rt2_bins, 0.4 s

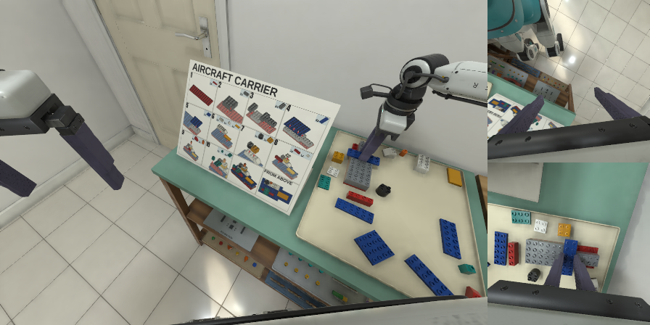R 521 -426 48, 0 0 -100, 83 -55 0, 25. L 340 250 244, 0 0 -100, 0 100 0, 128. Base. Camera 146 -7 498, 64 -6 -77, -9 -100 0

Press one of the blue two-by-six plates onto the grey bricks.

0 128 128 128 128 127 128 126 128 128 128 128 128 128 0 128 128 128
